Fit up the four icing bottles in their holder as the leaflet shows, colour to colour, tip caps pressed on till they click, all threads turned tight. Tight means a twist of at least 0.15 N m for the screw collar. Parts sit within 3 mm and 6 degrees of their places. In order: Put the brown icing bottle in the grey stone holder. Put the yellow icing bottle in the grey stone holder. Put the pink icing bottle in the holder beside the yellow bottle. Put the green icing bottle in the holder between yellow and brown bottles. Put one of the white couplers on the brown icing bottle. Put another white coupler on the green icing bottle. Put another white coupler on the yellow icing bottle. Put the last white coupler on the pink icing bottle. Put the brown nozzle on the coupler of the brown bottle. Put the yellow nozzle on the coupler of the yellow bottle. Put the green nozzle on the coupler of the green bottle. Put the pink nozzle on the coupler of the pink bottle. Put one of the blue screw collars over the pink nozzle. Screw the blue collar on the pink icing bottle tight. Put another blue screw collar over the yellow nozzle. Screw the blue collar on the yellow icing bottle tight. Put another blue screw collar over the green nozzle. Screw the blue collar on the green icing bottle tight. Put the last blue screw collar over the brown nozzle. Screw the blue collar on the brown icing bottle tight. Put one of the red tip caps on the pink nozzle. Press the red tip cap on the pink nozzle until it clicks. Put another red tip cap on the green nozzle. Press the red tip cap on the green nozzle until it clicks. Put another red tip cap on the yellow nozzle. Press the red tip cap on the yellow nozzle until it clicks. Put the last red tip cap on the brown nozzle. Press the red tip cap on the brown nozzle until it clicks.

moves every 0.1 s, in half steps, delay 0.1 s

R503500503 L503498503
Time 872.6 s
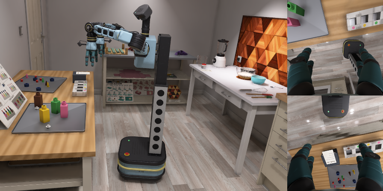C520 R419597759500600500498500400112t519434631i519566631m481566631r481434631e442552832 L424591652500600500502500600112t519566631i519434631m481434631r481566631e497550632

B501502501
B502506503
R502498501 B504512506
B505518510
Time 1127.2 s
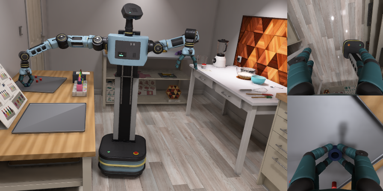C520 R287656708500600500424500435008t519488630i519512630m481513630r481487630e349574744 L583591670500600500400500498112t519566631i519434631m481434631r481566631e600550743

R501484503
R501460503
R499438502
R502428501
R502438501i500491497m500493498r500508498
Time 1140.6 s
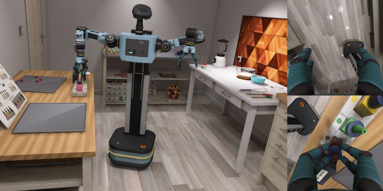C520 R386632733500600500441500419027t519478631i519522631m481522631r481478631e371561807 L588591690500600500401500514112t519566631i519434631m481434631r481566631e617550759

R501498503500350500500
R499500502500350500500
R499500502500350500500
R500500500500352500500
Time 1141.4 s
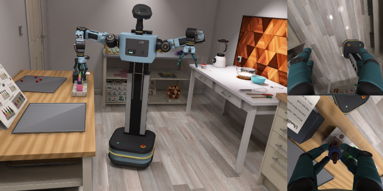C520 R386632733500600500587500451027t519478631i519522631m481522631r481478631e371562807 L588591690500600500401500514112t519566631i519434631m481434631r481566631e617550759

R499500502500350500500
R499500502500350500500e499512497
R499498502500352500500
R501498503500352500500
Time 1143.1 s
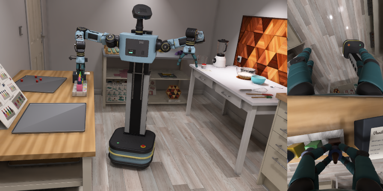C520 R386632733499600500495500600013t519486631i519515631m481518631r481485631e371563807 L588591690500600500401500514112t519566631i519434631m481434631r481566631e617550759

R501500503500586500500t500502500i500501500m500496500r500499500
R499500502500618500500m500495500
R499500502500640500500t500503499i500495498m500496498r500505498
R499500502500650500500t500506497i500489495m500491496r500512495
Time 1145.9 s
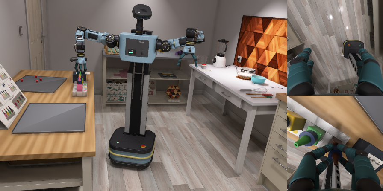C520 R386633733499600500437500578008t519489630i519512630m481514630r481488630e371562807 L588591690500600500401500514112t519566631i519434631m481434631r481566631e617550759

hold
hold
hold
hold
R499500502500496500500t500503499i500494498m500493498r500506498
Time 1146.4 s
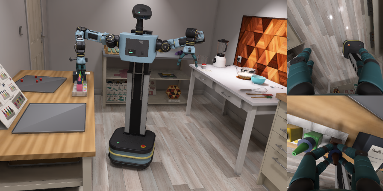C520 R386633733499600500451500587008t519489630i519512630m481514630r481488630e371562807 L588591690500600500401500514112t519566631i519434631m481434631r481566631e617550759

R499500502500488500500t500499500i500499500m500501500r500501500
R499500502500460500500t500498500i500502500m500502500r500498500
R501500503500428500500t500496500i500504500m500504500r500496500
R501500503500394500500t500493500i500507500m500507500r500493500
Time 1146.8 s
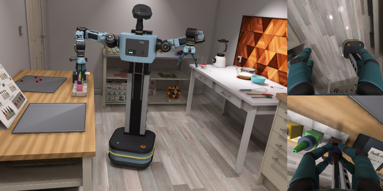C520 R386633733499600500441500581011t519487630i519514631m481515630r481486631e371562807 L588591690500600500401500514112t519566631i519434631m481434631r481566631e617550759

R499500502500370500500t499491501i500508500m500508500r500492500
R499498502500358500500t499494501m500504500r500494500
R499498502500352500500i500502500r500497500
R501498503501352498500
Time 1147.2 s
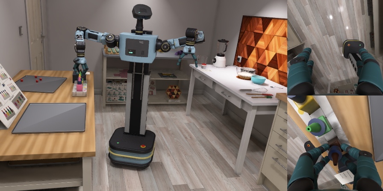C520 R386633733499600500402499522027t518479631i519522631m481522631r481478631e371562807 L588591690500600500401500514112t519566631i519434631m481434631r481566631e617550759

R501500503501350498500
R499500502501350498500
R499500502500350500500e499506504
R499498502500352500500
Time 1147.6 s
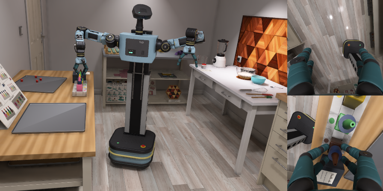C520 R386633733500600500419500441027t518478631i519521631m481522631r481478631e371561807 L588591690500600500401500514112t519566631i519434631m481434631r481566631e617550759

R501498503500352500500
R501498503500352500500
R499500502500350500500
R499500502500350500500
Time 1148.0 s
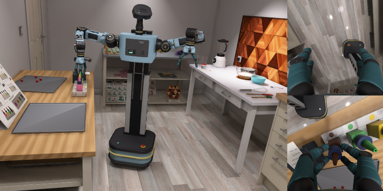C520 R386633733500600500491500400027t518478631i519521631m481522631r481478631e371562807 L588591690500600500401500514112t519566631i519434631m481434631r481566631e617550759

R499500502500350500500
R499498502500352500500
R501498503500352500500
R501498503500350500500
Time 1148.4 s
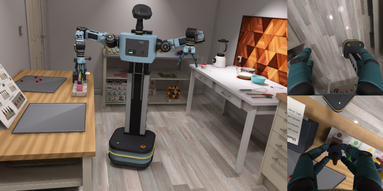C520 R386633733500600500569500427027t518478631i519521631m481522631r481478631e371562807 L588591690500600500401500514112t519566631i519434631m481434631r481566631e617550759

R501500503500350500500
R499500502500350500500
R499498502500352500500e499510497
R500498500500352500500
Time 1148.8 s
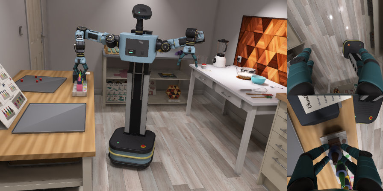C520 R386633734500600500600500504027t518478631i519521631m481522631r481478631e371562807 L588591690500600500401500514112t519566631i519434631m481434631r481566631e617550759

R502498501500350500500
R501500503500350500500
R499500502499350502500
R499498502499352502500
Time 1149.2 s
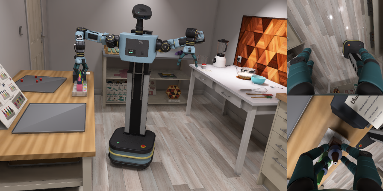C520 R386633733500600501563499577027t518478631i519521631m481522631r481478631e371563807 L588591690500600500401500514112t519566631i519434631m481434631r481566631e617550759

R499498502500360500500
R501498503500398500500
hold
hold
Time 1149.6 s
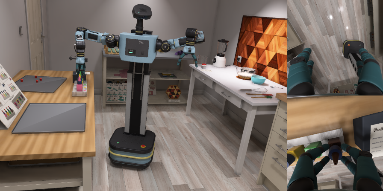C520 R386633733500600501496499600027t518478631i519521631m481522631r481478631e371563807 L588591690500600500401500514112t519566631i519434631m481434631r481566631e617550759

hold
hold
R499500502500500500500
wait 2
R499498502500502500500t500505500i500491500m500490500r500510500
R499498502500508500500
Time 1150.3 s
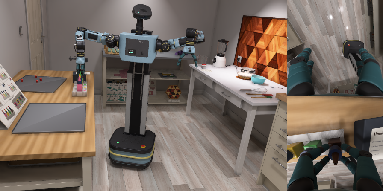C520 R386633733500600501492499600027t518478631i519521631m481522631r481478631e371563807 L588591690500600500401500514112t519566631i519434631m481434631r481566631e617550759

R499498502500526500500t500505500i500496500m500496500r500505500
R501500503500550500500t500505500i500496500m500496500r500504500
R501500503500586500500t500501500i500499500m500499500r500502500
R501500503500618500500t500503498i500494498m500493498r500507497
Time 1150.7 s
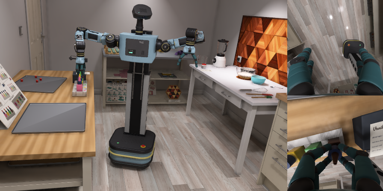C520 R386633733500600501509499600014t518484631i519514631m481515631r481485631e371563807 L588591690500600500401500514112t519566631i519434631m481434631r481566631e617550759

R499500502500640500500t500507497i500489496m500488496r500512496
R499500502500650500500t500509496i500487494m500485494r500514494
R499500502500652500500i500488495m500488495e499504502
R501500503499652502500m500488494
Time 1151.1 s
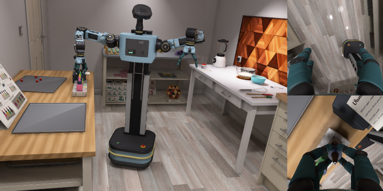C520 R386633733500600501576499565009t518486630i519512630m481512630r481488630e371562807 L588591690500600500401500514112t519566631i519434631m481434631r481566631e617550759

R501500503499652502500
R501500503500652500500m500489495
R499500502500652500500
R499500502500652500500
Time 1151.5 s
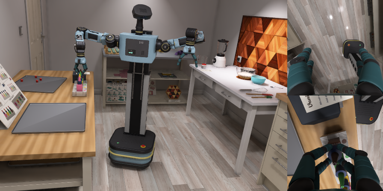C520 R386633733500600500599500484009t519487630i519511630m481511630r481488630e371562807 L588591690500600500401500514112t519566631i519434631m481434631r481566631e617550759

R499500502500652500500
R499500502500652500500
R499500502498652499500
R501500503498652499500
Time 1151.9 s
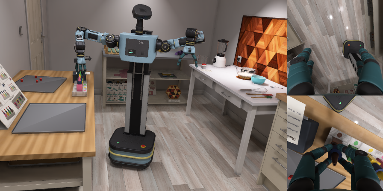C520 R386633733500600500552500415009t519487630i519511630m481511630r481488630e371562807 L588591690500600500401500514112t519566631i519434631m481434631r481566631e617550759

R501500503500652500500e499502504
R501500503500652500500
R501500503500654500500
R501500503500654500500
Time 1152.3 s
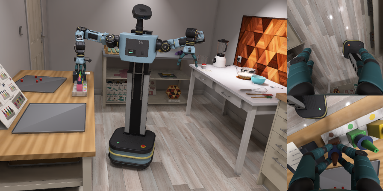C520 R386633733500600500469500405009t519487630i519511630m481511630r481488630e371562807 L588591690500600500401500514112t519566631i519434631m481434631r481566631e617550759

R501500503500652500500
R501500503500652500500
R501500503500652500500
R499500502500652500500e499502504
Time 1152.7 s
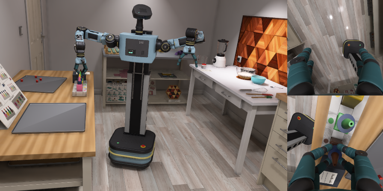C520 R386634733500600500407500462008t519487630i519511630m481511630r481488630e371562807 L588591690500600500401500514112t519566631i519434631m481434631r481566631e617550759

R499500502499652502500
R499500502499652502500
R501500503499652502500
R501500503500644500500
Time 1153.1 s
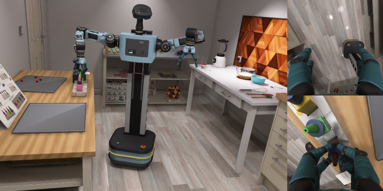C520 R385634733500600500411500546008t519487630i519511630m481511630r481488630e371562807 L588591690500600500401500514112t519566631i519434631m481434631r481566631e617550759

R501500503500604500500
R501500503500558500500
hold
Rt500505499i500491497m500491497r500510496
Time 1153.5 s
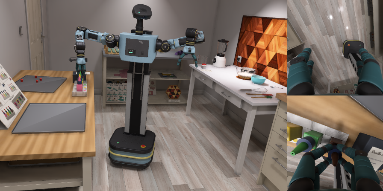C520 R386634733500600500449500586008t519487630i519511630m481511630r481488630e371562807 L588591690500600500401500514112t519566631i519434631m481434631r481566631e617550759

Rt500503499i500493497m500493497r500508497
hold
R499500502500498500500t500502499i500495498m500495498r500506497
R499500502500494500500t500498500i500501499m500501499r500500499
R499500502500476500500t500494501i500507501m500507501r500493500
R501500503500446500500t500493501i500509501m500509501r500491501
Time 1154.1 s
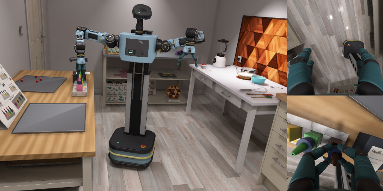C520 R386634733500600500449500586010t519486630i519512630m481512630r481488630e371562807 L588591690500600500401500514112t519566631i519434631m481434631r481566631e617550759

R499500502500410500500t499493501i500510501m500510501r500491501
R499500502500382500500m500507501
R499498502500364500500t500499500i500503500m500503500r500497500
R501498503498356499500r500499500e501506504
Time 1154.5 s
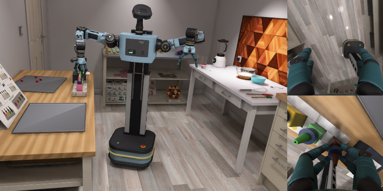C520 R386634734500600500419499558027t518478631i519522631m481521631r481479631e371562807 L588591690500600500401500514112t519566631i519434631m481434631r481566631e617550759

R501498503498352499500i500499500
R499498502500350500500m500499500
R499500502500350500500
R499500502500350500500
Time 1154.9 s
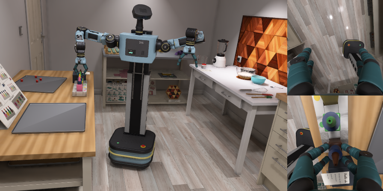C520 R386634734500600499402500479027t519478631i519522631m481522631r481478631e371562807 L588591690500600500401500514112t519566631i519434631m481434631r481566631e617550759

R500500500500352500500
R499498502500352500500
R501498503500352500500
R501498503500350500500
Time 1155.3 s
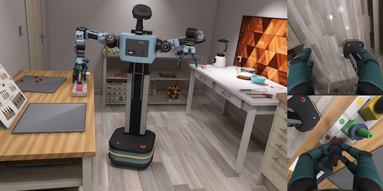C520 R386634733500600499451499413027t519478631i519522631m481521631r481478631e371562807 L588591690500600500401500514112t519566631i519434631m481434631r481566631e617550759

R501500503500350500500
R499500502500352500500
R499500502500352500500
R500498500500352500500
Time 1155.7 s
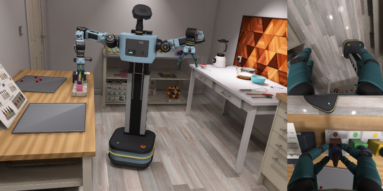C520 R386634734500600500533499406027t519479631i519522631m481521631r481478631e371562807 L588591690500600500401500514112t519566631i519434631m481434631r481566631e617550759

R500498500500350500500
R501498503500350500500
R501500503500350500500
R501500503499352502500e498510499
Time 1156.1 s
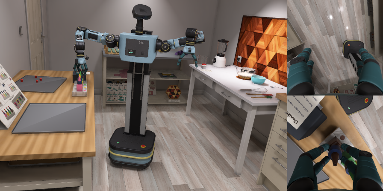C520 R386634733501600500592499462027t519479631i519522631m481521631r481478631e371562807 L588591690500600500401500514112t519566631i519434631m481434631r481566631e617550759

R499500502499352502500
R499498502499352502500
R499498502500352500500
R501498503500352500500
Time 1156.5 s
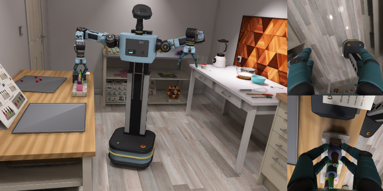C520 R386634733500600500590500544027t519479631i519522631m481521631r481478631e371563807 L588591690500600500401500514112t519566631i519434631m481434631r481566631e617550759

R501498503500350500500
R499498502500350500500
R499500502500376500500
R499500502500422500500
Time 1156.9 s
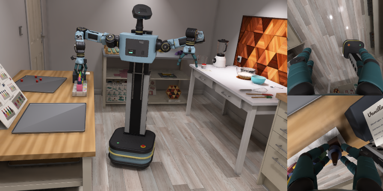C520 R386634734500600501526499596027t519479631i519522631m481521631r481478631e371563807 L588591690500600500401500514112t519566631i519434631m481434631r481566631e617550759

hold
hold
hold
hold
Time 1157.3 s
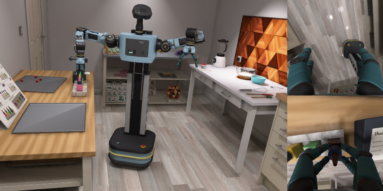C520 R386634733500600501492499600027t519479631i519522631m481521631r481478631e371563807 L588591690500600500401500514112t519566631i519434631m481434631r481566631e617550759

Rt500505500i500495500m500495500r500506500
R499498502500508500500t500509500i500490500r500510500
R499498502500526500500t500504500i500494500r500505500
R501498503500550500500t500504500i500496500m500495500r500505500
R501500503500584500500t500503500i500497500m500495500r500501500
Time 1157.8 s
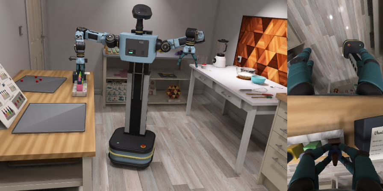C520 R385633733500600501497499600014t519485631i519515631m481517631r481485631e371563807 L588591690500600500401500514112t519566631i519434631m481434631r481566631e617550759

R501500503499612502500t500501500i500499500m500499500
R499500502499632502500t500505498i500492497m500493497r500508497
R499500502500640500500t500509496i500486494m500487494r500516494
R499500502500642500500t500512495i500482492m500483492r500519491
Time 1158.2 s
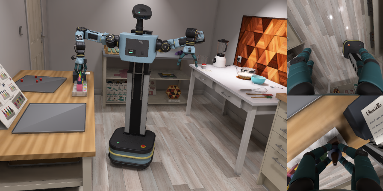C520 R386634733500600501550500587012t519486631i519514631m481514631r481486631e371562807 L588591690500600500401500514112t519566631i519434631m481434631r481566631e617550759

R499500502500642500500t500510496e499506497
R501500503500642500500t499510496i500482492m500484493r500518492
R501500503500642500500
R501500503500642500500
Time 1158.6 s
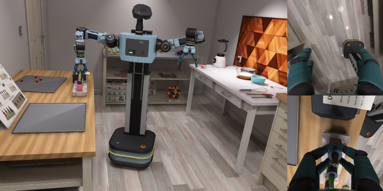C520 R386634733500600501597500524006t519489630i519511630m481511629r481489630e371563807 L588591690500600500401500514112t519566631i519434631m481434631r481566631e617550759

R499500502500642500500
R499500502500642500500
R499500502500640500500
R501500503500640500500
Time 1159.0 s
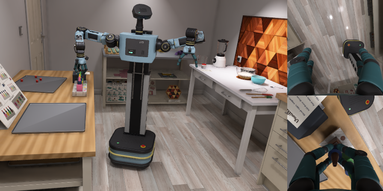C520 R386634733500600500585500447006t519489630i519511630m481511629r481489630e371562807 L588591690500600500401500514112t519566631i519434631m481434631r481566631e617550759

R501500503500642500500
R501500503500642500500
R499500502500642500500e499506502
R499500502500642500500
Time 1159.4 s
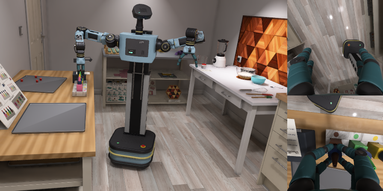C520 R386634733500600500520500402006t519489630i519511630m481511630r481489630e371562807 L588591690500600500401500514112t519566631i519434631m481434631r481566631e617550759

R501500503500638500500
R501500503500624500500
R501500503500606500500
R501500503500592500500
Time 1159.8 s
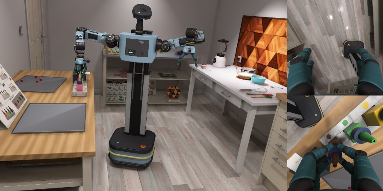C520 R386634733500600500446500416006t519489630i519511630m481511630r481489630e371562807 L588591690500600500401500514112t519566631i519434631m481434631r481566631e617550759

R501500503499586502500
R501500503499584502500
R499500502500584500500
R499500502500584500500
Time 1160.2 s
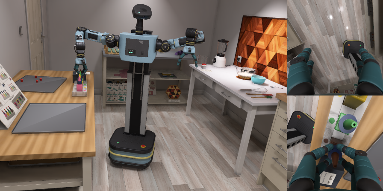C520 R386634733500600500411500454006t519489630i519511630m481511630r481489630e371562807 L588591690500600500401500514112t519566631i519434631m481434631r481566631e617550759

R499500502500584500500
R501500503500584500500
R501500503500582500500
R501500503500568500500
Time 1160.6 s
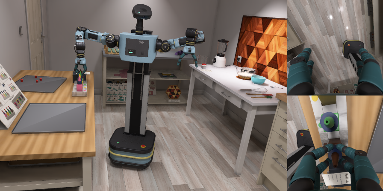C520 R386634733500600500400500499006t519489630i519511630m481512630r481489630e371562807 L588591690500600500401500514112t519566631i519434631m481434631r481566631e617550759

R499500502500482500500
hold
hold
hold
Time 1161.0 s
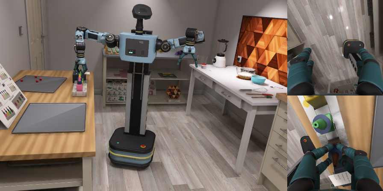C520 R386634733500600500400500508006t519489630i519511630m481511630r481489630e371562807 L588591690500600500401500514112t519566631i519434631m481434631r481566631e617550759

hold
R499498502t500505498i500489495m500491496r500511495
Rt500501499i500498499m500499499r500502499
Rt500498500i500502500m500502500r500498500
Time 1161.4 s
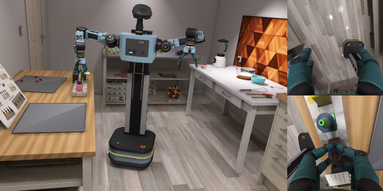C520 R386634733500600500400500503006t519489630i519511630m481511630r481489630e371562807 L588591690500600500401500514112t519566631i519434631m481434631r481566631e617550759

R501496503t500496500i500503500m500504500r500497500
R501488503t499492500i500508500m500508500r500491500
R501478503t499485501i500515500m500515501r500485500
R501454503t499486501i500516500m500516501r500484500
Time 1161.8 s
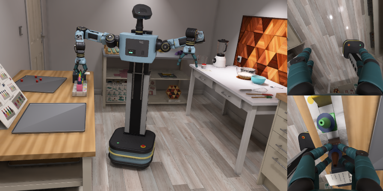C520 R386634733500600500400500503014t519485630i519515630m481515630r481485631e371562807 L588591690500600500401500514112t519566631i519434631m481434631r481566631e617550759

R501432503t500492501i500510500m500509501r500491500
R500406500t500498500i500503500m500503500r500498500
R499392502t500501500i500499500m500499500
R499392502
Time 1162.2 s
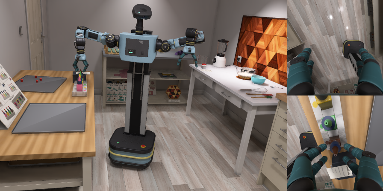C520 R386624733500600500400500503040t519472631i519528631m481528631r481472631e372560808 L588591690500600500401500514112t519566631i519434631m481434631r481566631e617550759

R499408502
R499438502
hold
hold
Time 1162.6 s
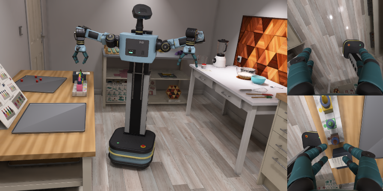C520 R386609733500600499400500503038t519473631i519527631m481527631r481473631e372560809 L588591690500600500401500514112t519566631i519434631m481434631r481566631e617550759

hold
hold
B500499500
B501491500
